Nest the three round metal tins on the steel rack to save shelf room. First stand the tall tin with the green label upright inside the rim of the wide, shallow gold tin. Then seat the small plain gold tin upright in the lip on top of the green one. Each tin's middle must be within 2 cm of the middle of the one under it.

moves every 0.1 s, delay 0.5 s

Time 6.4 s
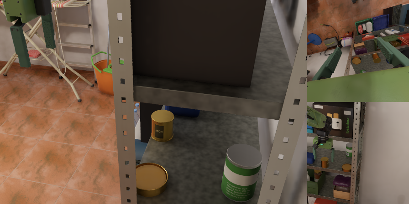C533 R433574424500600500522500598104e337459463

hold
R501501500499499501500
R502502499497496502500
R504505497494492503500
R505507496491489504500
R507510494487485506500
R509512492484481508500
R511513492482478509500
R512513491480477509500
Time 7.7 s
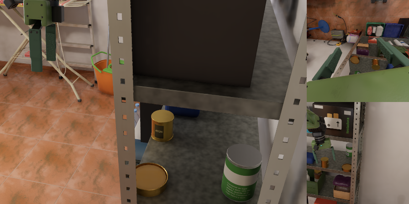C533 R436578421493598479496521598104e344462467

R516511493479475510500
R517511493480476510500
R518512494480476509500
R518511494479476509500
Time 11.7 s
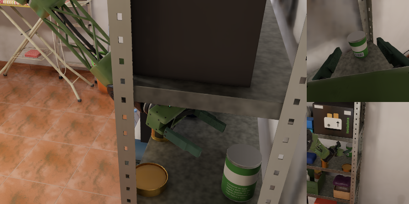C533 R537610390578521441440500420104e402521453

R512510490
R517516487500501500500
R517515487500501500487
R514512490
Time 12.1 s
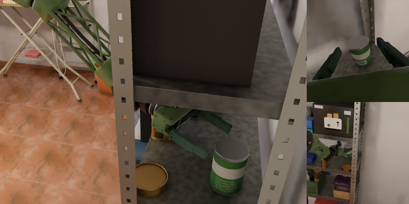C533 R539610390578521441440500420104e403524452

R510508492
hold
R501501499
R499499500500501500460
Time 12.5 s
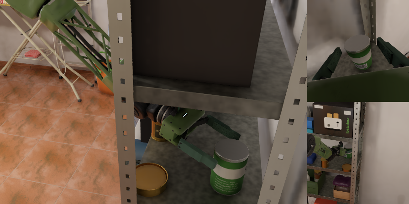C533 R543614386578521441440500420104e406530450

R500500500500501500460
R501501500500500500460
R500500499500500500490
R500500500500500500490
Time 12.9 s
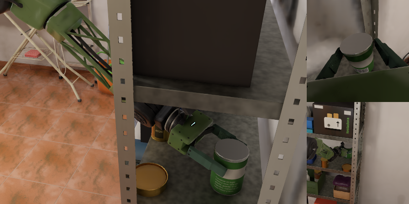C533 R548619383578521441439500421091e409537448

R500500500500500500490
hold
hold
hold
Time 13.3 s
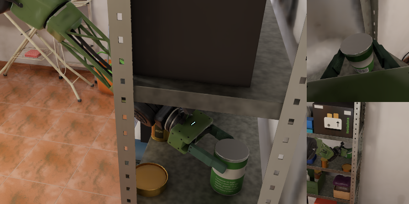C533 R548618383577521440439500421075e409537449

hold
R496495499500503500500
R491490498500507500500
R485486499500512500500
R479485500500515500500
R474489500500517500500
R470492499500517500500
R470493499499517500500
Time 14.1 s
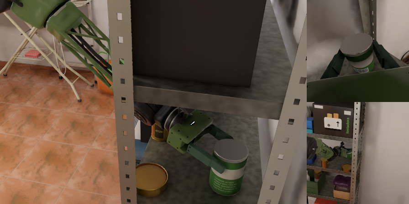C533 R547618383576522439437500422075e409537449

R471493501499516499500
R477495502499513499500
R483496500499509500500
R491497499500505500500
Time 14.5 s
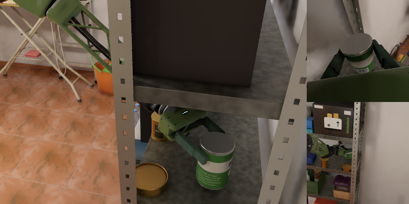C533 R537613382560522423421500439075e408532454

hold
hold
hold
R492497501499505500500
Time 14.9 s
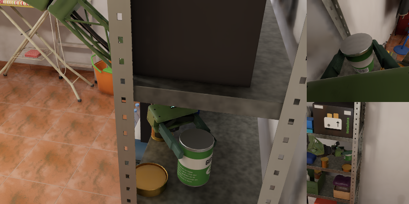C533 R526611382543521412410500456075e408529459

R484495501499509500500
R477495502499513499500
R471496501500517499500
R469498503500519500500
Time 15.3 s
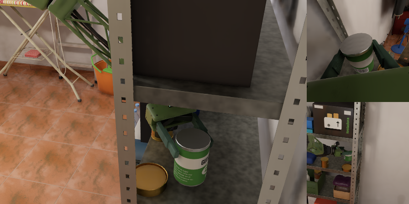C533 R525611381540522411409500459075e408529460

R468500504499519500500
R470503503499517500500
R473504502500515500500
R480503501500512500500
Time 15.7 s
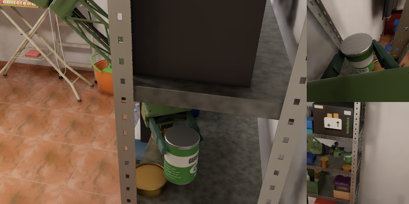C533 R517609381527521406404500473075e408528461

R486502501499508499500
R493504500499504499500
R498504500
R500505500
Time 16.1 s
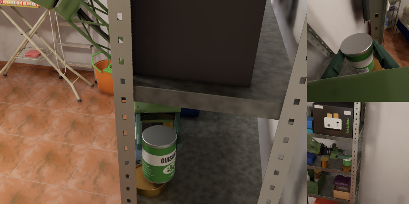C533 R504610382501521402400500498075e410530464

R500505500
hold
hold
R499500500500500500514
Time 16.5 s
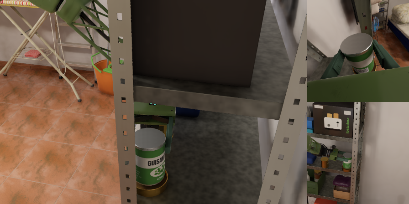C533 R499612383492521403400501508075e411532464

hold
hold
hold
hold
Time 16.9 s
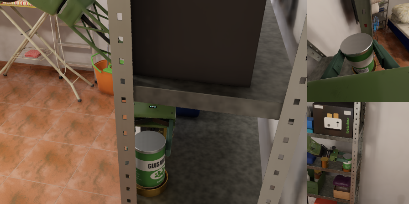C533 R499614383492521403400500508075e411534464

hold
R501499511499497501513
R502498524498493501500
R503496539496489500500
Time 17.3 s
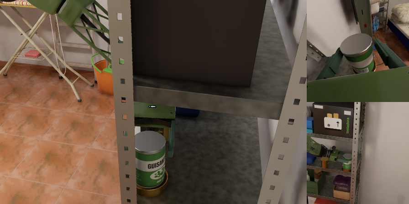C533 R498614383492521403400500508089e411533464

R504495547495486499500
R504497552495485500495
R504497553495485500489
R504501553495484499500
R503504553495484499500
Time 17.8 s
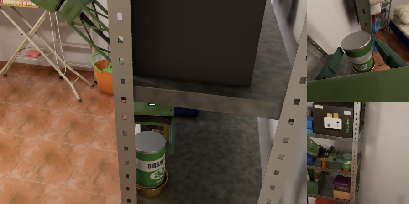C533 R499614385495520402400500505092e411531467

R503508552495485499500
R503513549495486498500
R502520540496488498500
R501524532497490499500
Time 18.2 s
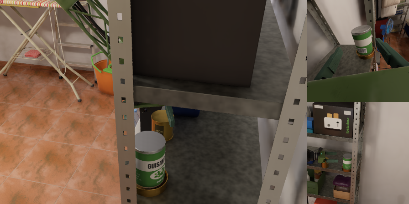C533 R500612409518511402402500481091e408522480

R500523524498493499500
R500518517499495499500
R500511509
R500504502
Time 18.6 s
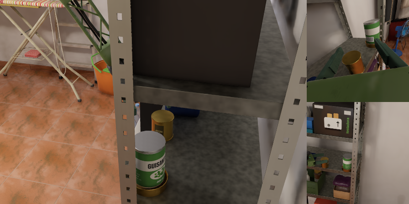C533 R501614429538505408408500462091e407520492

hold
hold
hold
R505503491500498500500
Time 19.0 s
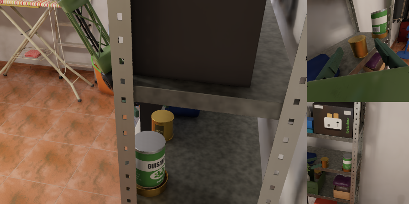C533 R501624443551500414414500449091e410525497

R511506481500496500500
R516508472500494500500
R517508472500494500488
R514507477500495500500
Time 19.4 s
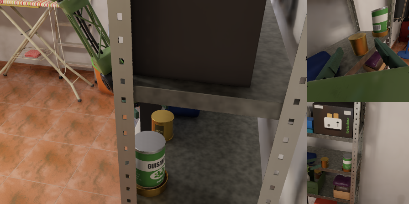C533 R501625444552500414414500448091e410526497

R510505485500496500500
R505502493
R501501498
R500500500500499500500
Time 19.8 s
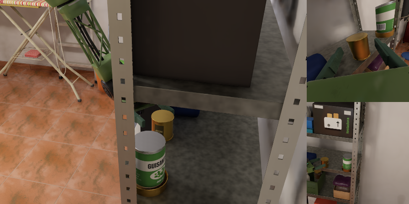C533 R505628437556500417417500444091e412528491

R500500500500499500460
R500500500500500500460
R500500501500500500460
R500500500500500500460
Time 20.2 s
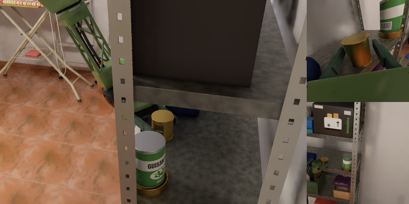C533 R510630430560500420420500440079e413531484

R500500499500500500490
R501500500500500500490
R500500501500500500490
hold
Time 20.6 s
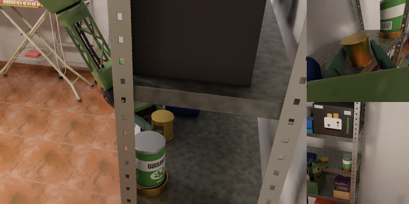C533 R510630430561500421421500439065e413531484

R500500500
hold
hold
hold
hold
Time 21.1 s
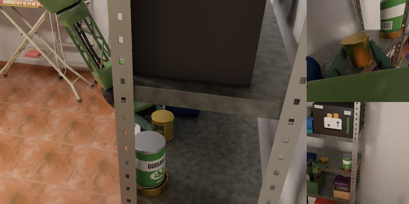C533 R510630430561500421421500439064e413531484

R499491494500502500500
R497480487500505500500
R494469479500509500500
R493464474500511500500
R493460471499512500500
R492460469499513500500
R493462469499513499500
R493465471499513499500
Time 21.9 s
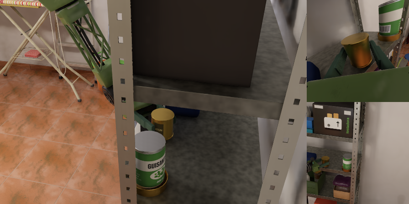C533 R510627428559500419419500441064e411528483

R493474474499511500500
R495482480498508500500
R497490489
R499496498499502500500
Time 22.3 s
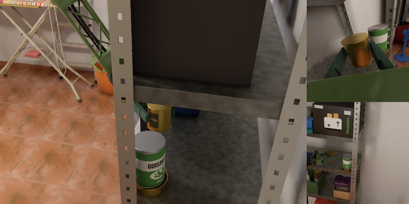C533 R507610415543500410410499457064e407520480

hold
R501500500500500499500
hold
hold
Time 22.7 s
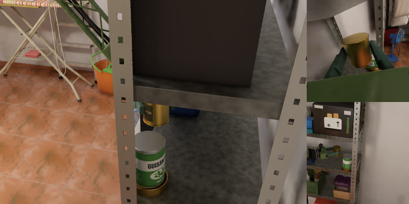C533 R504598403528498404404499472064e405518475

R497496496499503500500
R495493489499506500500
R492494479498510500500
R490497472497512500500
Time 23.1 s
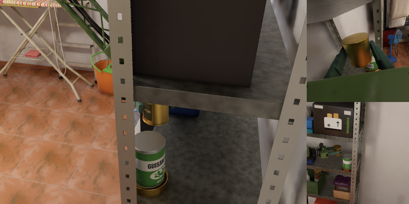C533 R504597403526497403403500474064e405518475

R491501470498513500500
R492501473499512500500
R494502479500511500500
R496503483502509500500
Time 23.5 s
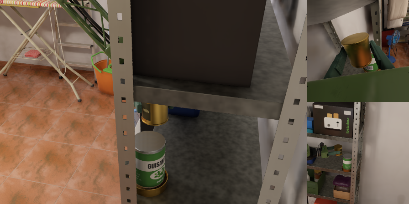C533 R503595400522497402402500478064e405519474

R498502489503507499500
R499502494502504499500
R500503498501502500500
R500503499501500500500
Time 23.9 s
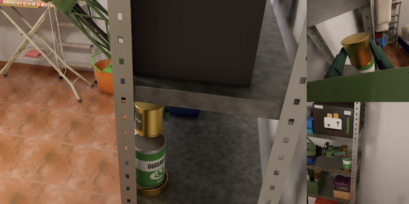C533 R499595388503494400400499497064e408526468

R500503500501500500500
R500502500501500500500
R501502500501500500500
hold
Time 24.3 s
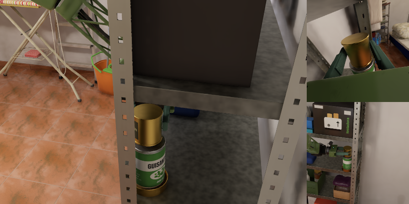C533 R498596383493498400400500507064e410531465

hold
R500500500500500500512
hold
hold
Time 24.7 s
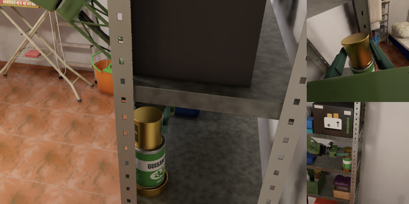C533 R498598382492499400400500508064e411532464

hold
hold
hold
R501502510500499500513
